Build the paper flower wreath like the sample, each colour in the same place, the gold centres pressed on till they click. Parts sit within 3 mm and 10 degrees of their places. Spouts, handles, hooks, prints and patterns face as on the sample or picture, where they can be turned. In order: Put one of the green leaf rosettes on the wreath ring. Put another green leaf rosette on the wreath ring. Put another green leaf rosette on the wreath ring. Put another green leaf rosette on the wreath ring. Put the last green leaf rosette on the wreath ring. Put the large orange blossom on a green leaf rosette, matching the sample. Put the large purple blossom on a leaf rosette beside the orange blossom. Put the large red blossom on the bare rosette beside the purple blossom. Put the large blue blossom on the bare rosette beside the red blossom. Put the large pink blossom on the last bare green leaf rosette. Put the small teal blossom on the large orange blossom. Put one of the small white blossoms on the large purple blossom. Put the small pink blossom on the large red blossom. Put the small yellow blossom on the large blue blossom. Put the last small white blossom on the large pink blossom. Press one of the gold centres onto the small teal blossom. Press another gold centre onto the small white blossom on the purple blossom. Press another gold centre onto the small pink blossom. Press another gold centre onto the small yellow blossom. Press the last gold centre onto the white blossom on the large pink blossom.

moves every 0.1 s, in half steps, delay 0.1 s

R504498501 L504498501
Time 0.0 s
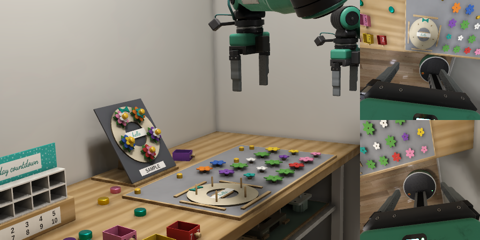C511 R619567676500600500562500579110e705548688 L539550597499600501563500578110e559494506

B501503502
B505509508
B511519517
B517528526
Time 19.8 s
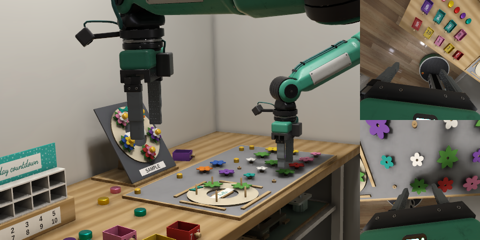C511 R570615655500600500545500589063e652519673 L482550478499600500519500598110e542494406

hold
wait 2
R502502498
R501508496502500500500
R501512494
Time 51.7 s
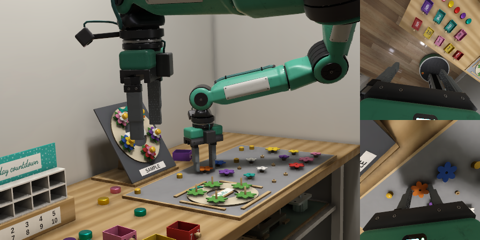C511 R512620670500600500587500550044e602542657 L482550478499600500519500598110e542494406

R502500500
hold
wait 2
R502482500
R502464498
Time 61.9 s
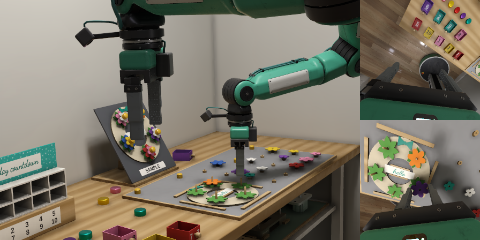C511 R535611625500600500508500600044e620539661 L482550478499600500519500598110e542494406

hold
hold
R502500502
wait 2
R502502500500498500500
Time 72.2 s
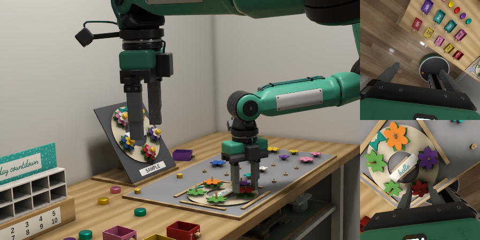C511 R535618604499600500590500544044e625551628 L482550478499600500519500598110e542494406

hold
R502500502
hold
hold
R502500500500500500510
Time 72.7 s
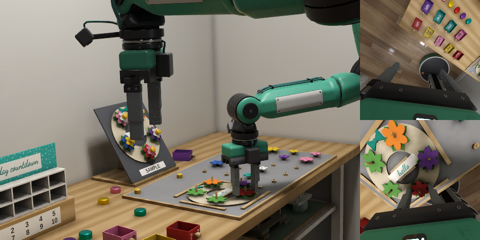C511 R535618604499600500590500544044e625551628 L482550478499600500519500598110e542494406

R502500500500500500507
hold
hold
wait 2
R502478502
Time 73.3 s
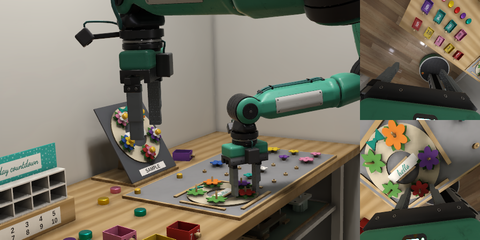C511 R535619604500600501590500544051e625551628 L482550478499600500519500598110e542494406

R501460504
R501454515500494500500
R498462530500486500504
R493476556500478500500
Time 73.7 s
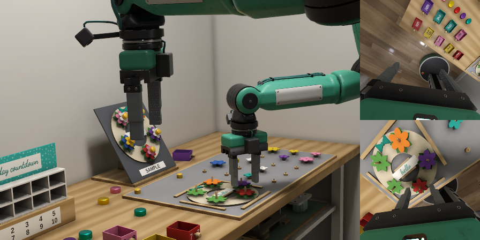C511 R535611607499600501588500548055e625550632 L482550478499600500519500598110e542494406

R490492580498472500500
R488500598498468498500
R486500607500466500500
R485498613500466500500e482466586
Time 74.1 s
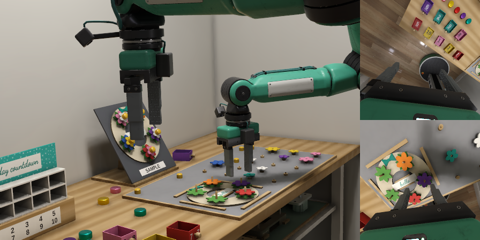C511 R532610625500600500575500566055e623546646 L482550478499600500519500598110e542494406

R487500614500466500500e483462584
R485500613500468500500
R485500613500468500500
R485498611500468500500
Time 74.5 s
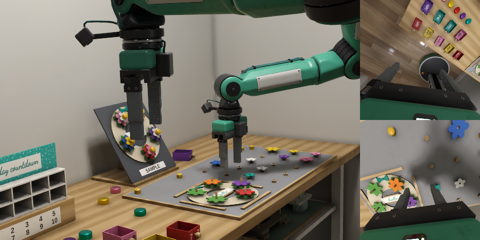C511 R528610649500600500558500582055e620538662 L482550478499600500519500598110e542494406

R487498614500466500500
R486498609500466500500
R485502611500466500500
R487512602500468500500
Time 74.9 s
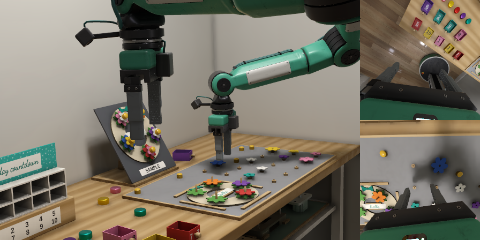C511 R525610672500600500536500593055e615530674 L482550478499600500519500598110e542494406

R491522586500470500500
R494522560500474500500
R496516540502482500500
R498508518
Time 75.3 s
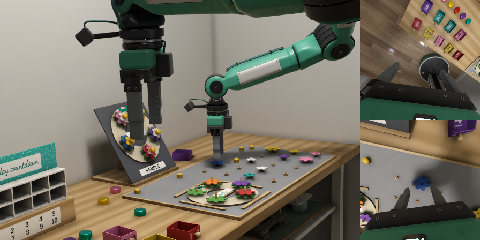C511 R523614686500600499519501598055e611528677 L482550478499600500519500598110e542494406

hold
R502498498500498500500
hold
R502498498500500500500
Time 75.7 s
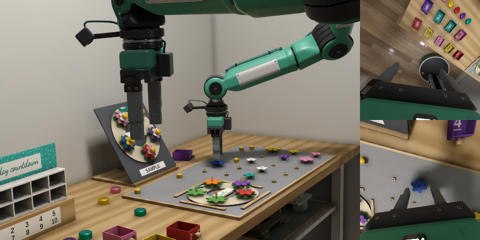C511 R523615687501600500517500599055e610527677 L482550478499600500519500598110e542494406

R500500498
R501510496
R501518494
R501522496
R500516500
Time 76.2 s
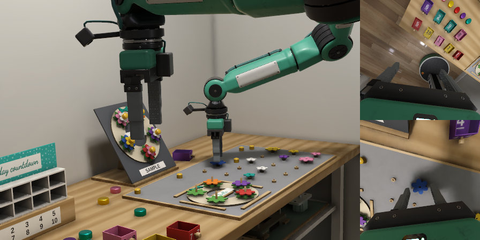C511 R523617686501600500517500598055e609529676 L482550478499600500519500598110e542494406

R502510500
R502504500
hold
hold
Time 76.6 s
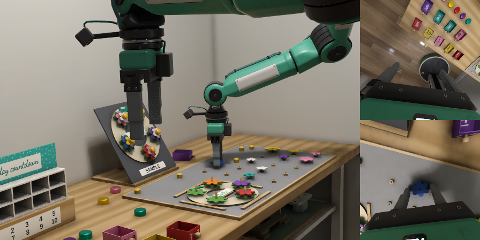C511 R523620686501600500517500598055e609529675 L482550478499600500519500598110e542494406

R502498498500500502486
hold
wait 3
R500500500502500500497
hold
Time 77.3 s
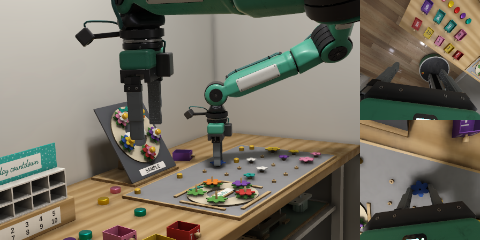C511 R523620686500600500517500598044e609529675 L482550478499600500519500598110e542494406

R502498498500500500500
hold
R502498500
hold
hold
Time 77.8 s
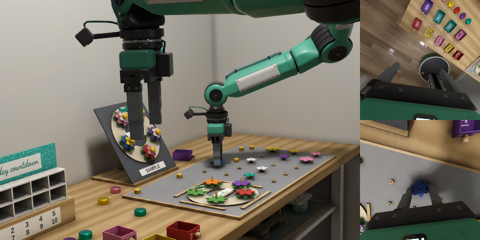C511 R523620686500600500517500598044e609529675 L482550478499600500519500598110e542494406

R500498498
hold
R500498498
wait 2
R502482498
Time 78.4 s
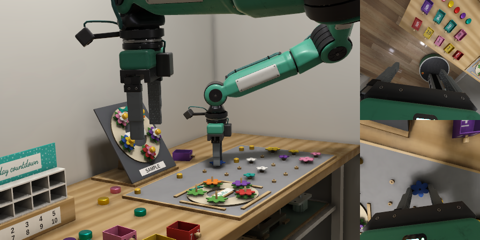C511 R523620686500600500517500598044e609529675 L482550478499600500519500598110e542494406

R501464496
R500452488
R501454474
R500470449500498500500
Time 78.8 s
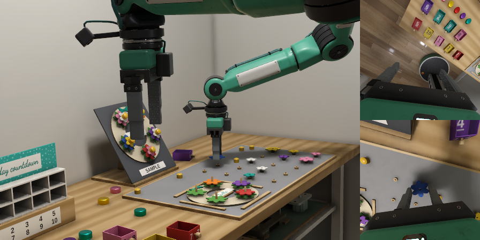C511 R522613684500600500517500598044e612527678 L482550478499600500519500598110e542494406

R496488428500496500500
R494498409500496500500
R494498399500496500500
R495500393
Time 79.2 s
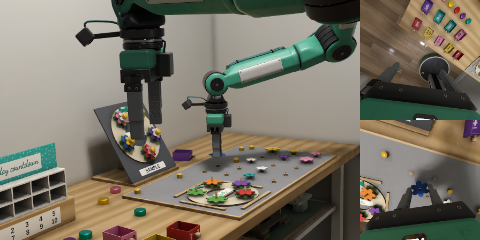C511 R521610669500600501515499599044e612531673 L482550478499600500519500598110e542494406

R495500395498498500500
R495500395498496500500
R495498395
R495498393500496500500
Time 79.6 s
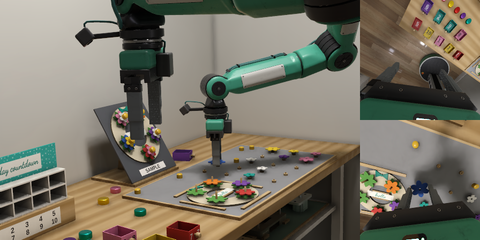C511 R520610646500600500513500599044e609537665 L482550478499600500519500598110e542494406

R495498395
R495498397500496500500
R495498395
R495498397498496500500
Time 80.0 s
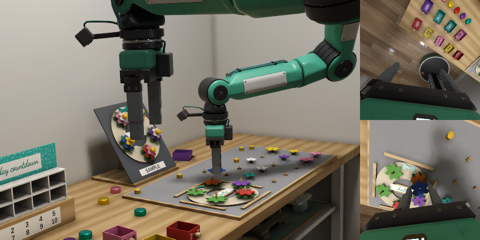C511 R518610625500600501510499599044e605543655 L482550478499600500519500598110e542494406

R495500397
R495502405500496502500
R497504418
R500502443500498500500
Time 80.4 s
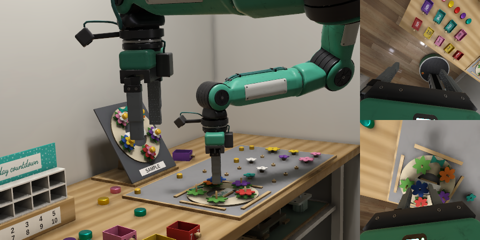C511 R517611604500600500508500600044e601548643 L482550478499600500519500598110e542494406

R501502465
R501502484
hold
hold
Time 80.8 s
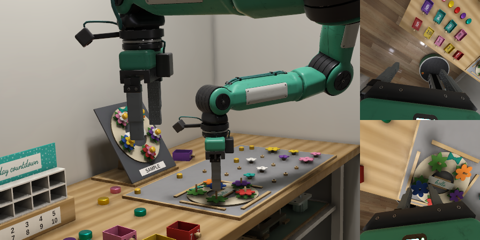C511 R516611597500600500507500600044e599548640 L482550478499600500519500598110e542494406

hold
hold
hold
R504500503
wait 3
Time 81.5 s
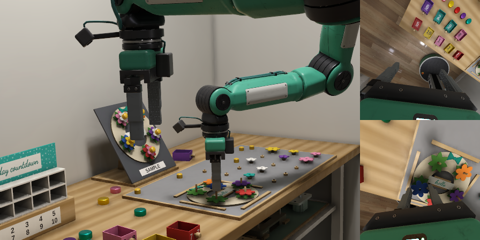C511 R517611597500600500507500600044e599548640 L482550478499600500519500598110e542494406

R501502504
R501506506
R501508504
R502512502
R502516500500498502500
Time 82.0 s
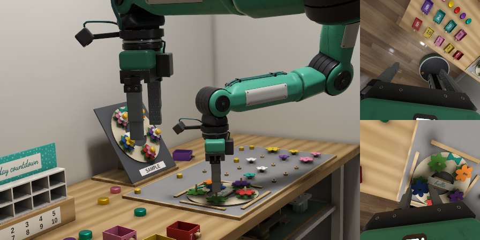C511 R516613598500600500507500600044e599549640 L482550478499600500519500598110e542494406

R502518500
R504516501
R502514500
R502512502
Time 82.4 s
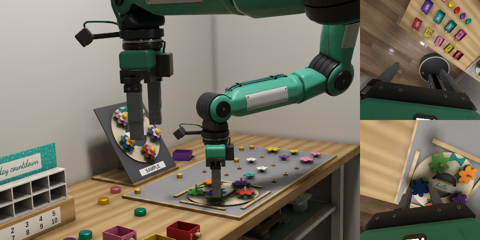C511 R516617598500600500507500600044e599549640 L482550478499600500519500598110e542494406

R502508502
R502504500
hold
hold
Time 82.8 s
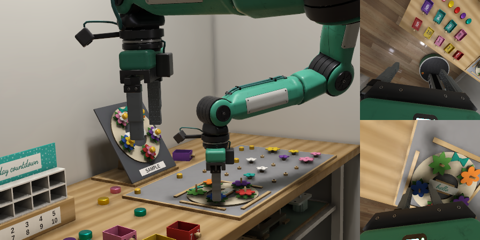C511 R516618598500600500507500600044e599549639 L482550478499600500519500598110e542494406

hold
R502498502500500500510
R502498502500500500507
hold
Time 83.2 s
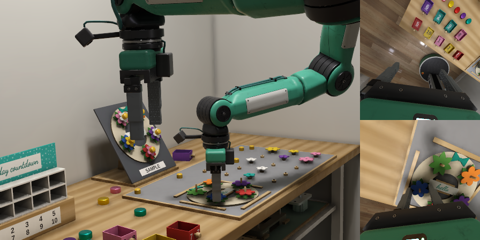C511 R516618598500600500507500600054e599549639 L482550478499600500519500598110e542494406

R504500501
hold
hold
hold
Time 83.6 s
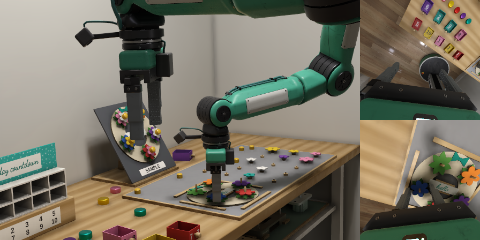C511 R516618598500600500507500600051e599549639 L482550478499600500519500598110e542494406

R502478502
R502460502500502500500
R510456512500504500500
R520464522500508500504
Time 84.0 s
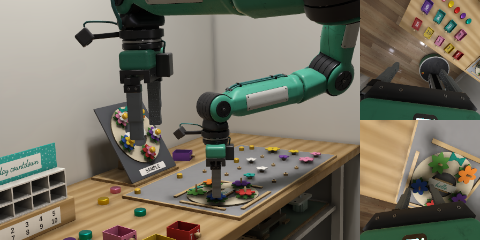C511 R516613598500600500507500600051e600548641 L482550478499600500519500598110e542494406

R536478542500514500500e536490536
R551490559500518500500e552488543
R564498576500520500500
R571500582500520500500
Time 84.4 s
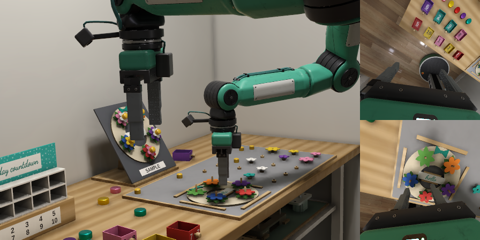C511 R525609607500600500518500598055e611546649 L482550478499600500519500598110e542494406

R572500586500520500500
R574500587500522500500
R574498587500522500500
R574500587500520500500
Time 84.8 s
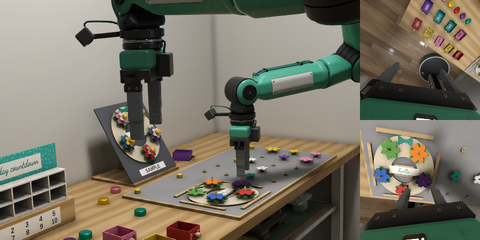C511 R539610625500600500533500595055e628539659 L482550478499600500519500598110e542494406

R573500584500520500500
R573500584500520500500
R573498584500520500500
R573498584500520500500
